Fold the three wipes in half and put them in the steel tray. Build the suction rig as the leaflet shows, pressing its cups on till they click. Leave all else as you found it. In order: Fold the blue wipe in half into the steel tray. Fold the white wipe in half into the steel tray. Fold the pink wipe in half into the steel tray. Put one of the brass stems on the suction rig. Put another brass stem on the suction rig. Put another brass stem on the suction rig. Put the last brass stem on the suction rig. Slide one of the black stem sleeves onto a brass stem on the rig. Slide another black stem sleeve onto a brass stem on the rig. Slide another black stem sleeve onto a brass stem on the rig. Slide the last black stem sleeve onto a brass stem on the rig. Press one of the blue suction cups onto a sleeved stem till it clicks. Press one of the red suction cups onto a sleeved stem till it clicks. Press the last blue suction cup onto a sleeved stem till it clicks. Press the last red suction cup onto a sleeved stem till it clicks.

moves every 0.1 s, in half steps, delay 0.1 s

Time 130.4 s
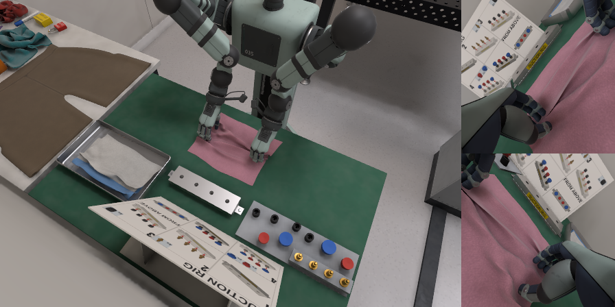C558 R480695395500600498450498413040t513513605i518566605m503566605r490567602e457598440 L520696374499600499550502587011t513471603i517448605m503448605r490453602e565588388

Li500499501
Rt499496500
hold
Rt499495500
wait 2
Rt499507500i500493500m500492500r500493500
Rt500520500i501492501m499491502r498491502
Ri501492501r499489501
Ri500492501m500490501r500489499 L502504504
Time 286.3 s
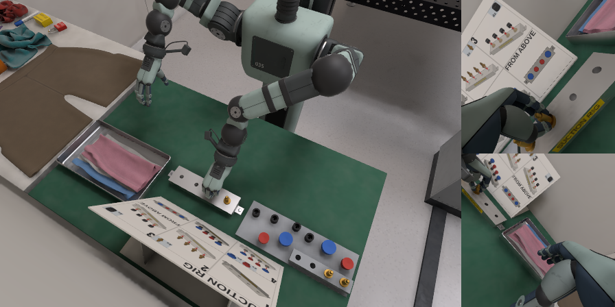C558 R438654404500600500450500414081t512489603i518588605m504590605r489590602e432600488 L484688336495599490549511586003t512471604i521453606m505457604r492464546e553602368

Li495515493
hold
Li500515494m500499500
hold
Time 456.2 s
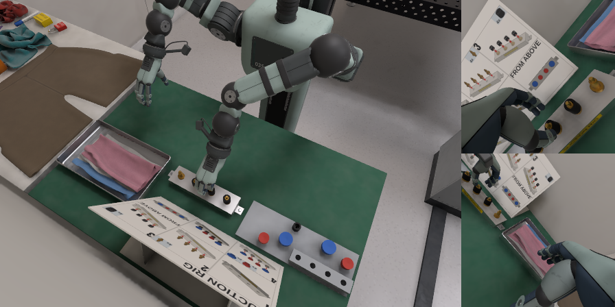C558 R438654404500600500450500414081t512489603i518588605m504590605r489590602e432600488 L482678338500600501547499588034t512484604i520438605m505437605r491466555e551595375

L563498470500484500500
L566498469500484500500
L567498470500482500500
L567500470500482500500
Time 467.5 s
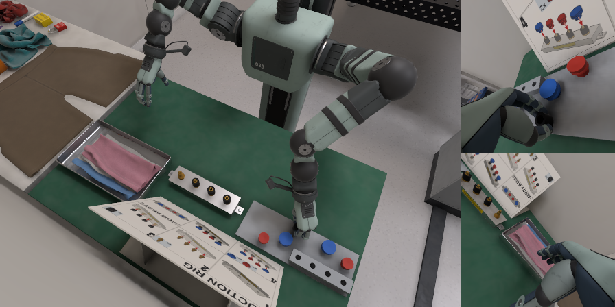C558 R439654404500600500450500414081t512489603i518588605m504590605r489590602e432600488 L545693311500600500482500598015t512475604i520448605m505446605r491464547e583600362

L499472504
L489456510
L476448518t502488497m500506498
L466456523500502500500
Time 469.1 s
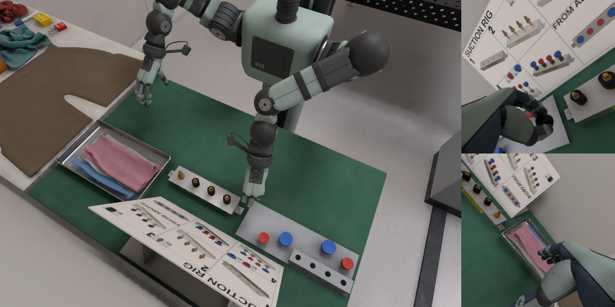C558 R438654404500600500450500414081t512489603i518588605m504590605r489590602e432600488 L509677329500600500521500598015t512475604i520448605m505447605r491464547e568591371

L443496529502516501500
L444498528502516501500t503487496
L444498528500516500500
L444498528499514502500
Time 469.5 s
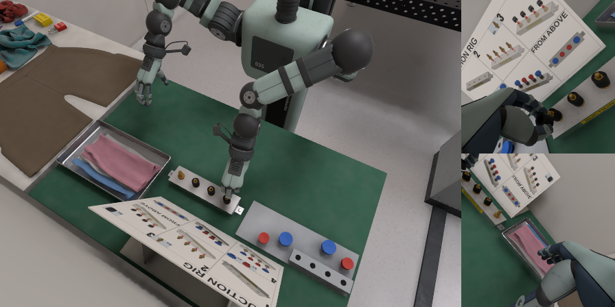C558 R438654404500600500450500414081t512489603i518588605m504590605r489590602e432600488 L496677335500600500534500594015t512475604i520448605m505447605r491464547e560592373

L444498528499514502500
L444498528500514500500
L444498528500512500500
L442498527500510500500
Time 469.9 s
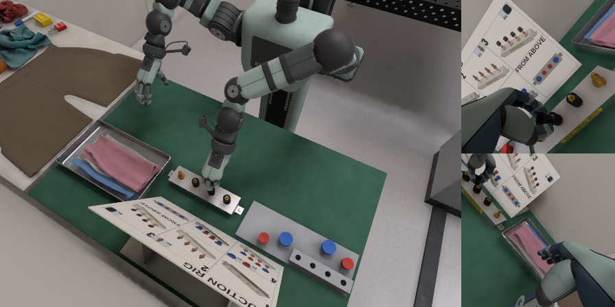C558 R438654404500600500450500414081t512489603i518588605m504590605r489590602e432600488 L483677341500600500544500590015t514475604i520448605m505447605r491464547e552593377

L442498527500508500500
L445498526499506502500t500488496m500505498
L448498525499504502500
L451502523
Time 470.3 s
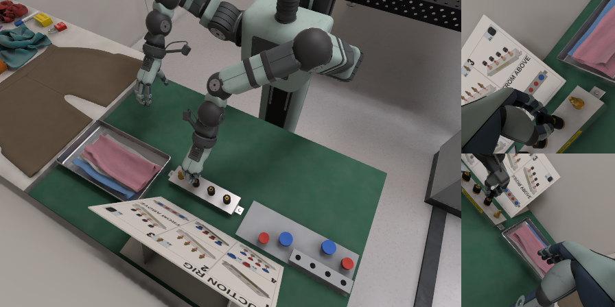C558 R438654404500600500450500414081t512489603i518588605m504590605r489590602e432600488 L470676346500600499549500587015t513475604i520448605m505447605r491464547e542597381

L458506520
L470508516502500501500
L482506510
L492504505
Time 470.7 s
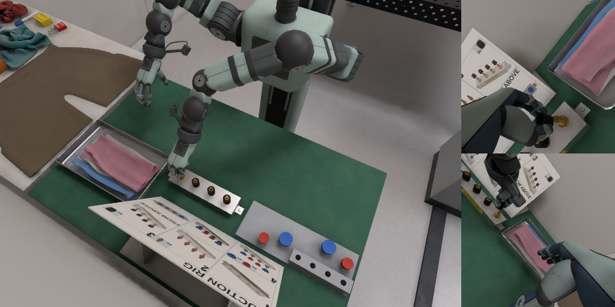C558 R438654404500600500450500414081t512489603i518588605m504590605r489590602e432600488 L460678350500600500550500587015t513475604i520448605m505447605r491464547e534601386

hold
hold
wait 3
L504498501
L506498499
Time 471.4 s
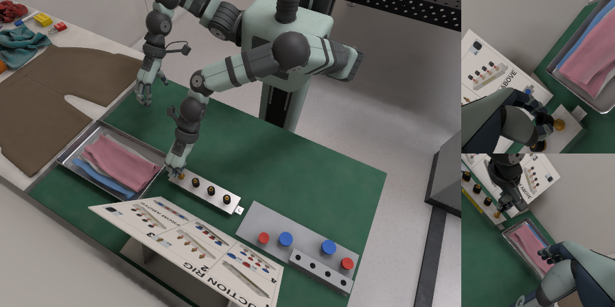C558 R438654404500600500450500414081t512489603i518588605m504590605r489590602e432600488 L458678351500600500550500587015t513475604i520448605m505447605r491464547e533602386

hold
hold
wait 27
L502498501498500499500
L500500500
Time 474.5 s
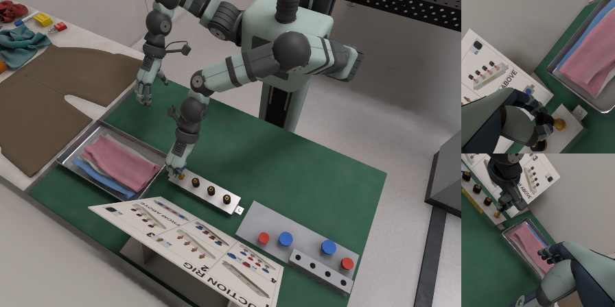C558 R438654404500600500450500414081t512489603i518588605m504590605r489590602e432600488 L459678351500600500550500587015t513475604i520448605m505447605r491464547e533602386

L499504502497500498500
L501508503
L502508501
L503508499
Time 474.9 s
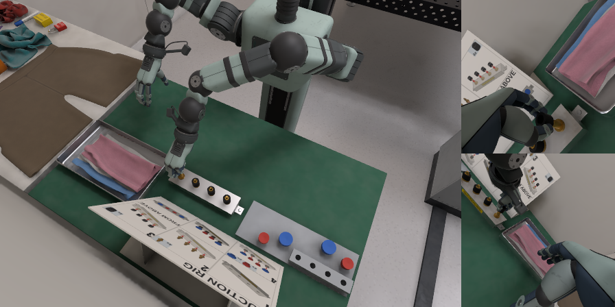C558 R438654404500600500450500414081t512489603i518588605m504590605r489590602e432600488 L458679351501600498550501587015t513475604i520448605m505447605r491464547e532603387

L504508501
L504508501
L503508499
L502508501
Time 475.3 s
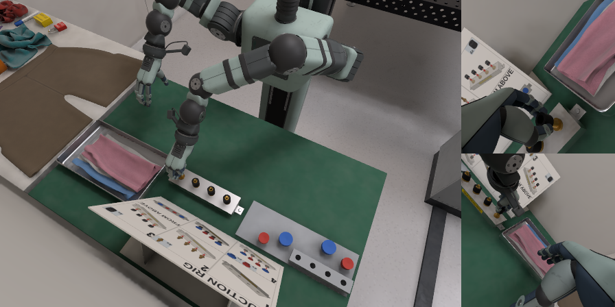C558 R438654404500600500450500414081t512489603i518588605m504590605r489590602e432600488 L458681351501600498550501587015t513475604i520448605m505447605r491464547e532604387

L503508502
L503508502
L503508499
L503508499
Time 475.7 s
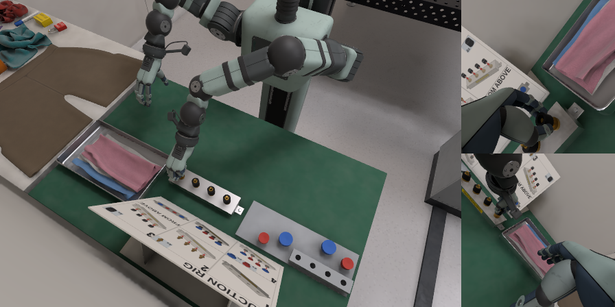C558 R438654404500600500450500414081t512489603i518588605m504590605r489590602e432600488 L458684351501600498550501587015t513475604i520448605m505447605r491464547e531605387

L503508499
L503508502e497512493
L503508502
L503506499
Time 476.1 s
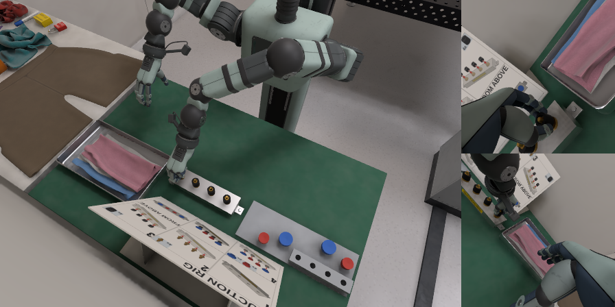C558 R438654404500600500450500414081t512489603i518588605m504590605r489590602e432600488 L458686351501600498550501587015t513475604i520448605m505447605r491464547e531606386

L503504499
hold
L503502502
hold
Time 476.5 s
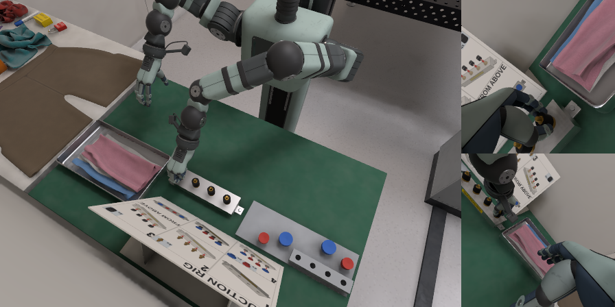C558 R438654404500600500450500414081t512489603i518588605m504590605r489590602e432600488 L458687350501600498550501587015t513475604i520448605m505447605r491464547e531607385

hold
hold
hold
hold
hold
hold
hold
hold
hold
hold
hold
hold
hold
hold
hold
hold
hold
Lt502488497m500506497
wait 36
Lt501487496m499505498
hold
hold
hold
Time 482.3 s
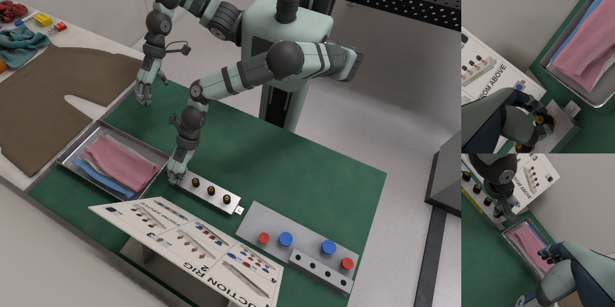C558 R438654404500600500450500414081t512489603i518588605m504590605r489590602e432600488 L458687351501600498550501587015t513475604i520448605m505447604r491464547e531607385

Lt501489497i500506498m500504499
Lt500495499i500503499m500502499
Lt500501500i499500500m500500499
Li499499500m500499500
Lt500501500
Li500499500m500499500
Lt500502500i500498500m500498500
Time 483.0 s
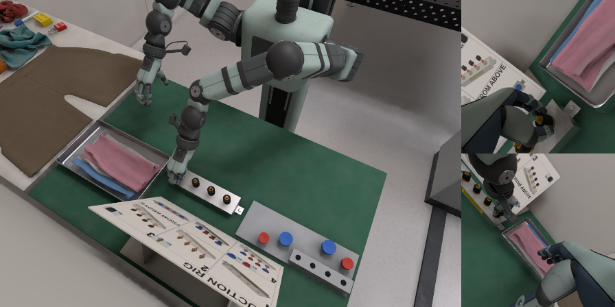C558 R438654404500600500450500414081t512489603i518588605m504590605r489590602e432600488 L458687351501600498550501587018t512477604i520447605m505445605r491464547e530607385

Lt500506500i500493500m500494500r500501501
Lt500510500i500488500m500490501r500501504
Lt500512500i500487500m500488501
Lt500511500i500488500m501489500r500501505
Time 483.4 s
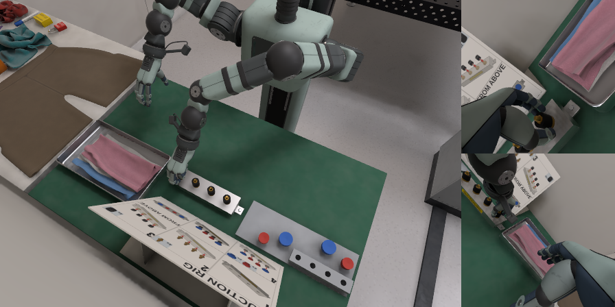C558 R438654404500600500450500414081t512489603i518588605m504590605r489590602e432600488 L458687351501600498550501587033t512484604i520439605m505438605r491465550e530607385

Lt500507500i500493500r500501504
Lr500501504
Lm500499500
hold
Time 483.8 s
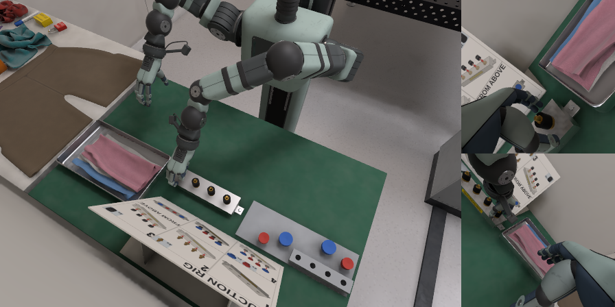C558 R438654404500600500450500414081t512489603i518588605m504590605r489590602e432600488 L458687351501600498550501587050t512492604i520430605m506429605r491466555e530607385

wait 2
L502486501
L504472501
L516458494
L534452484503500502500
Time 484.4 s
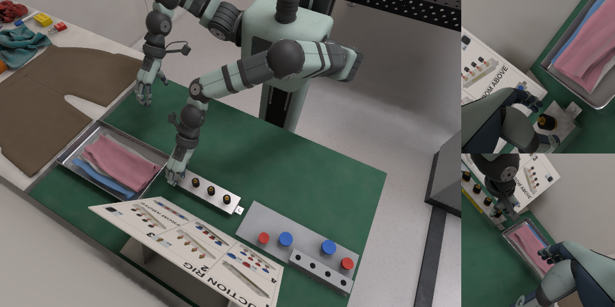C558 R438654404500600500450500414081t512489603i518588605m504590605r489590602e432600488 L458685350501600498550501587050t512493604i520430605m505429605r491466555e531606386

L548462474
L556484470
L558498466
L560498463
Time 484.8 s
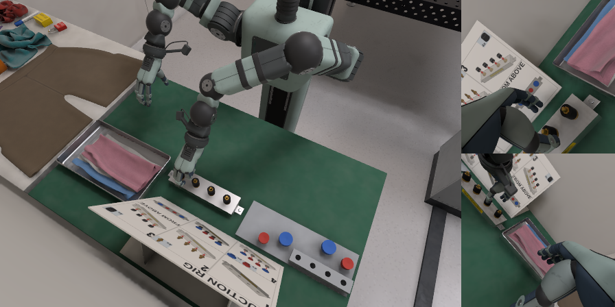C558 R439654404500600500450500414081t512489603i518588605m504590605r489590602e432600488 L467678346500600499550501587050t512493604i520430605m505429605r491466555e540599381

L563498462
L567498460
L568498458
L569500457
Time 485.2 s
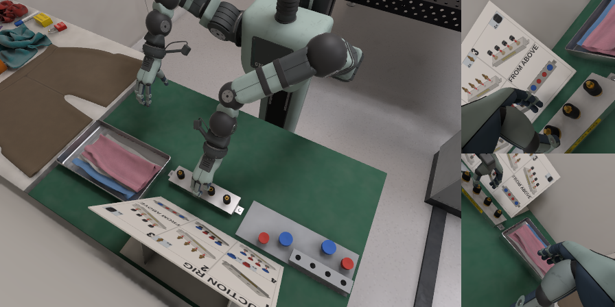C558 R438654404500600500450500414081t512489603i518588605m504590605r489590602e432600488 L479678339500600500550500587050t512493604i520430605m505429605r491466555e551595375

L569500457
L568498458e558502473
L567498460
L568500458
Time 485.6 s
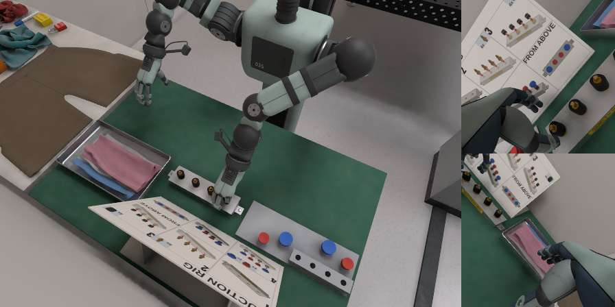C558 R438654404500600500450500414081t512489603i518588605m504590605r489590602e432600488 L495678328500600500550500587050t512493604i520430605m505429605r491466555e564594370

L566500457
L567500456
L569502457
L569504457
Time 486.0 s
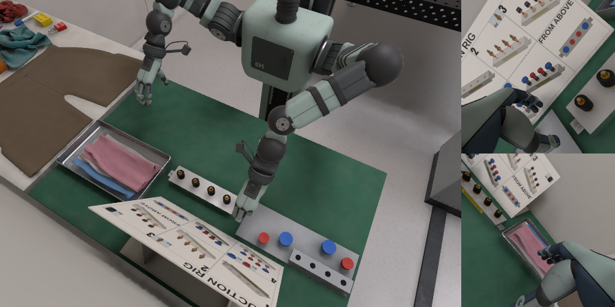C558 R438654404500600500450500414081t512489603i518588605m504590605r489590602e432600488 L509678319500600500550500587050t512493604i520430605m505429605r491466555e577594366

L567504456
L565506456
L561508461
L556510465
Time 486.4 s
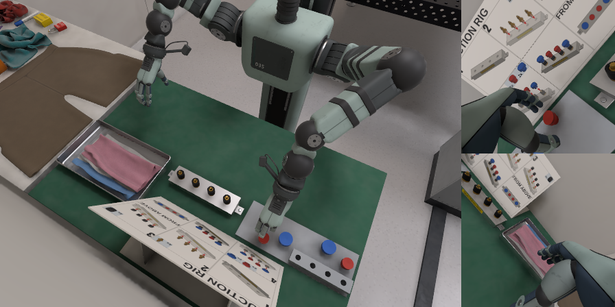C558 R439654404500600500450500414081t512489603i518588605m504590605r489590602e432600488 L523679309500600500550500587050t512493604i520430605m505429605r491466555e588597364

L549516470
L539522477
L526526486
L517524492e508520488
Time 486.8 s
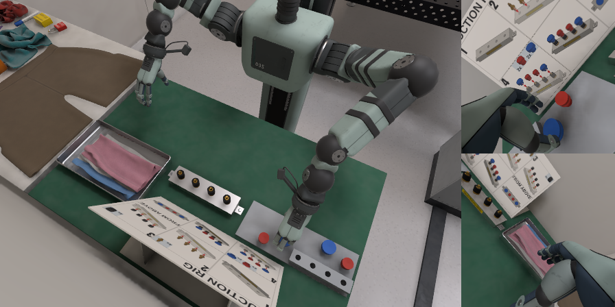C558 R439654404500600500450500414081t512489603i518588605m504590605r489590602e432600488 L534683303499600500550500587050t512493604i520430605m505429605r491466555e595600363

L509516497e504514491
Le499506494
hold
hold
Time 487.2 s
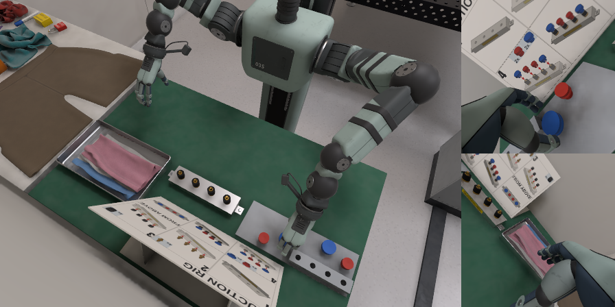C558 R439654404500600500450500414081t512489603i518588605m504590605r489590602e432600488 L536687301500600500550500587050t512493604i520430605m505429605r491466555e596602361

hold
hold
L501500503
hold
hold
L501498503
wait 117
L501502503t500498500i500501500m500501500
L501506503t500495500
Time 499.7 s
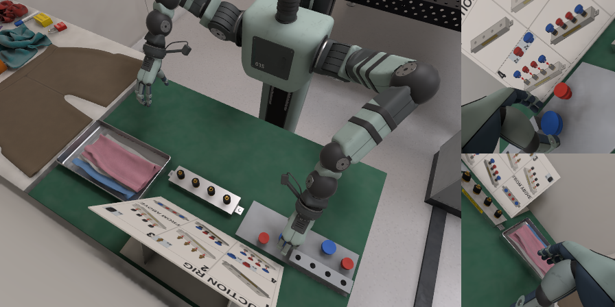C558 R439654404500600500450500414081t512489603i518588605m504590605r489590602e432600488 L536687302500600500550500587050t512493604i520430605m505429605r491466555e596602361

L501510503499500497500t501491500i500504500m500504500r500500498
L501512503t500499500i501500500m500500501r501500500
L500512500i500501500m500501500r500500501
L502512501r500500501
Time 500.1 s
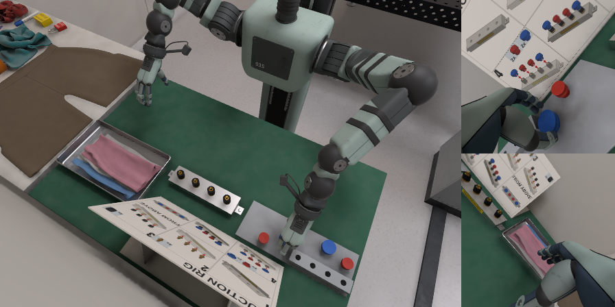C558 R439654404500600500450500414081t512489603i518588605m504590605r489590602e432600488 L536689302501600500550500587042t513486604i520432606m505432605r492466554e595603360

L502510501
L501506503
hold
hold
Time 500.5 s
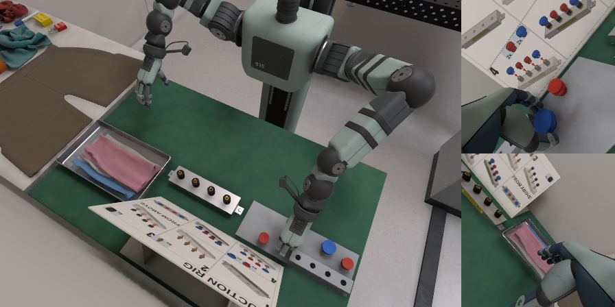C558 R439654404500600500450500414081t512489603i518588605m504590605r489590602e432600488 L536691302501600500550500587046t512490604i520431606m505432605r492466555e595604360

L502498501
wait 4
Lt500496500i500503500m500503500
Lt500495500i500505500m500505500
Lt500495500
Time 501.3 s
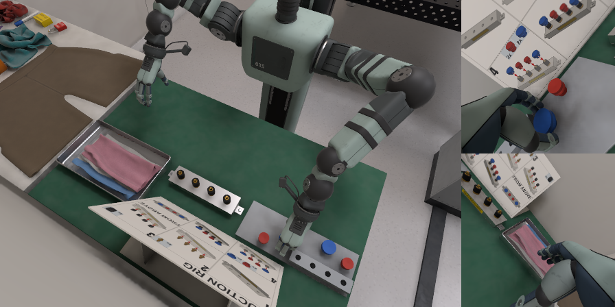C558 R439654404500600500450500414081t512489603i518588605m504590605r489590602e432600488 L536691302501600500550500587043t512489604i520433606m505433605r492466555e595604360

Lt500495500i500505500m500505500
Lt500496500i500505500m500504500
Lt500496500m500504500
Lt500497500i500501500m500501500
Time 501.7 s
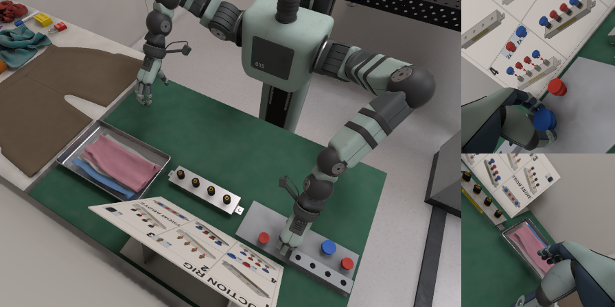C558 R439654404500600500450500414081t512489603i518588605m504590605r489590602e432600488 L536691302501600500550500587034t512485605i520438606m505438605r492466555e595604360

Lt501491499i500503499m500503499r500500498
Lt501486497i499506498m500505498
Lr500500497
Lt501486497i499508499m500508498
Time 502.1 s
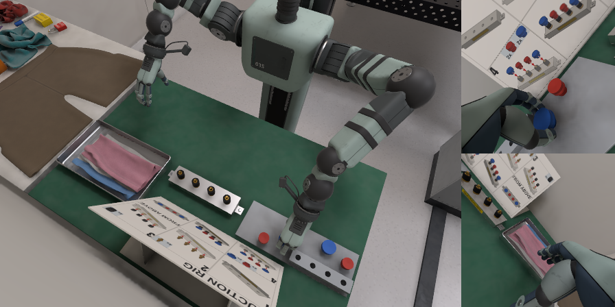C558 R439654404500600500450500414081t512489603i518588605m504590605r489590602e432600488 L536691302501600500550500587031t513482604i520439605m505439605r492466554e595604360

Lr500500498
Lr500500498
Lr500500498
hold
Lr500500498
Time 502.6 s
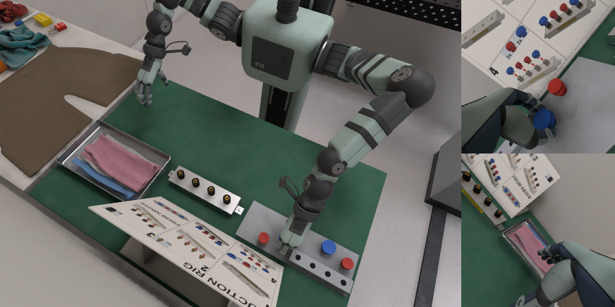C558 R439654404500600500450500414081t512489603i518588605m504590605r489590602e432600488 L536691302501600500550500587028t513481604i520441605m505441605r492466551e595604360

hold
Lt501490498i500505499m500504499r500499498
Lt500491498i500504499r500499498
Lt500492498m500503499
Lt500493499i500503499r500499499
Lt501494499m499502499r500499499
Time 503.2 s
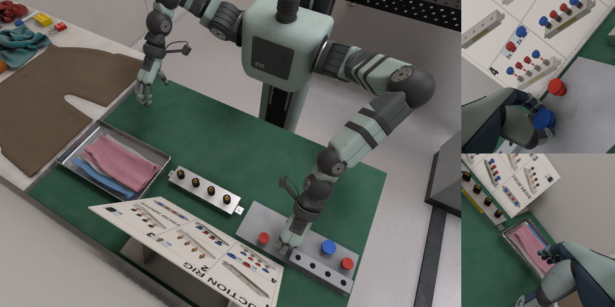C558 R439654404500600500450500414081t512489603i518588605m504590605r489590602e432600488 L536691302501600500550500587027t512481604i520441605m506441605r492465548e595604360

hold
Lt501492498i499505499m500504499r500499499
Lt501491498m500505499
Lt501490498
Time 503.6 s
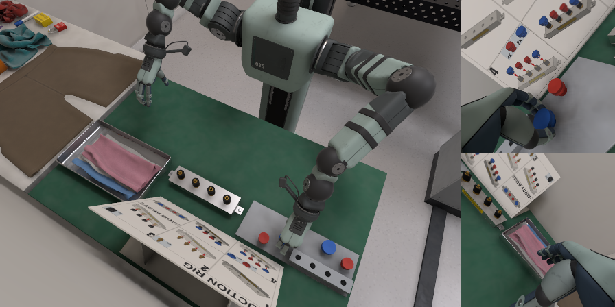C558 R439654404500600500450500414081t512489603i518588605m504590605r489590602e432600488 L536691302501600500550500587027t513481604i520441605m505441604r492464547e595604360

Lt501489498i499506499
hold
Lt501490498
Lt501491498i500505499
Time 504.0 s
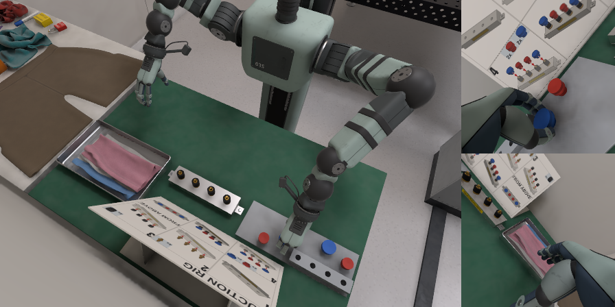C558 R439654404500600500450500414081t512489603i518588605m504590605r489590602e432600488 L536691302501600500550500587026t513480604i520442605m505441605r492464546e595604360

Lt500493499i500504499m500504499
Lt500494499m500503499r500500501
Lt500495500i500503500m500502500
Lr500501502
Lt501495499i500502500
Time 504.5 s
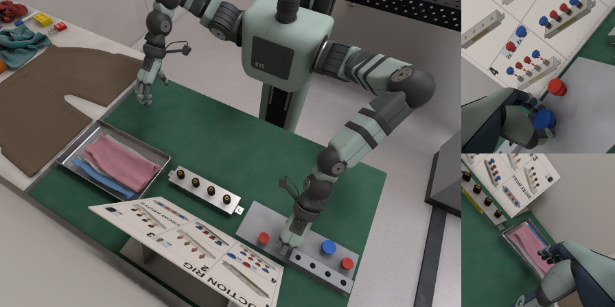C558 R439654404500600500450500414081t512489603i518588605m504590605r489590602e432600488 L536691302501600500550500587027t512481605i520442605m505441605r492464547e595604360

Lt501496499m500501499r500501502
Lt501497499i499501499r500501502
Lt500498500m500501500r500501502
Lr500501503
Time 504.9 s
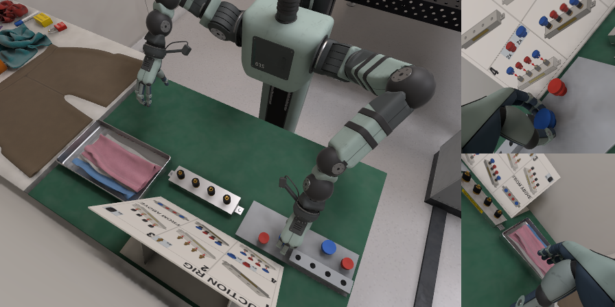C558 R439654404500600500450500414081t512489603i518588605m504590605r489590602e432600488 L536691302501600500550500587029t513482604i520441605m505440605r492465550e595604360

Lt500494499i500503500m500503500r500500502
Lt501490498i500505500m500504499r500499499
L502492501t501491498r500500498
L502480501t501493499r500500498
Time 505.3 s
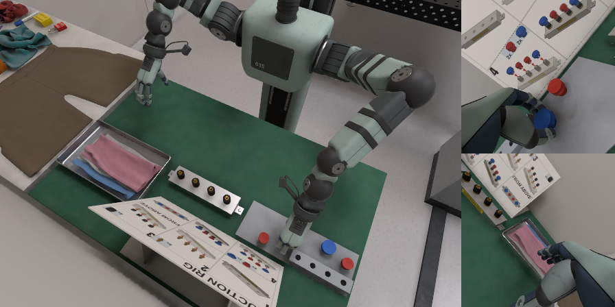C558 R439654404500600500450500414081t512489603i518588605m504590605r489590602e432600488 L536691302501600500550500587028t513481604i520441606m505441605r492465551e595604360

L496464507t500495499i499504499m500503499r500499499
L485450516t500496499i499503499r500499500
L474448526t500497499i500502499m500502499r500500501
L466460530m500501500r500501502
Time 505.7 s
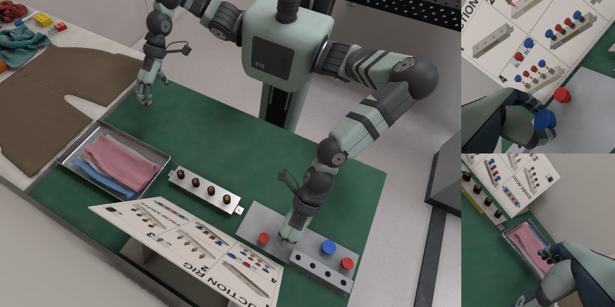C558 R439654404500600500450500414081t512489603i518588605m504590605r489590602e432600488 L533683304501600500550500587028t512482604i520441605m505441605r492465549e595600362

L458474532t501495500r500501502
L452480533t501491499i499504500m500503500r500500501
L447482537502500501500t501488498i499505499m500505498r500499498
L443484539t501490498
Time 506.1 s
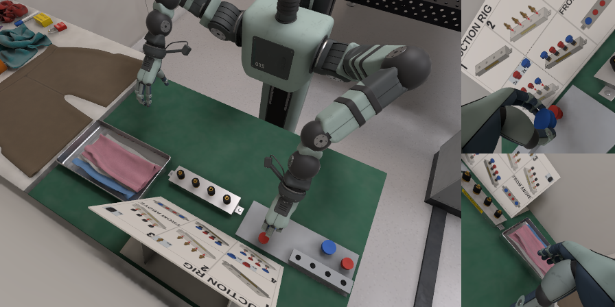C558 R439654404500600500450500414081t512489603i518588605m504590605r489590602e432600488 L524678310501600500550500587028t513482605i520441606m505440606r492465551e589596365

L443486539499500502500t501493499i499504499m500504499e456496505
L440488540t501495499m500502499
L440492540t500496500i500502500m500502500
L440494540t500497500m500501500r500501501
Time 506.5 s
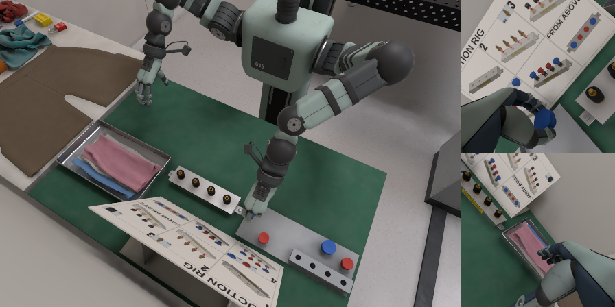C558 R439654404500600500450500414081t512489603i518588605m504590605r489590602e432600488 L511675319500600500550500587028t513482605i520441605m505441605r492465549e580593367

L442496538r500501502
L444498538502500501500t500497499i500501499r500501503
L444498538t500497499
L444498538t500498499r500500502
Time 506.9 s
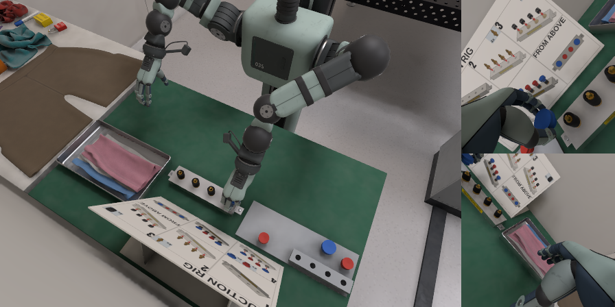C558 R438654404500600500450500414081t512489603i518588605m504590605r489590602e432600488 L498675326500600500550500587029t513482605i520441605m505441605r492466551e569592370

L444498538t500497499
L445500536t501492499i499504500m500503499
L444498538t501487498i499506500m500505499r500500499
L444498538t502483497i499508499m500507498r500500498
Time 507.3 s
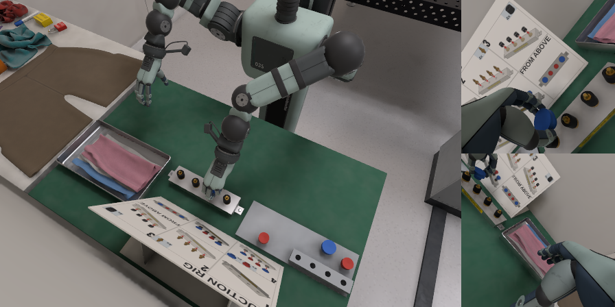C558 R438654404500600500450500414081t512489603i518588605m504590605r489590602e432600488 L485674334500600500550500587031t512484605i520440605m505440606r492466553e557593374

L444498538
L445498536t501487498i499507499m500507498r500500498
L446498534t501490498i499506499m500505498r500500498
L449500534t501492499i499505499
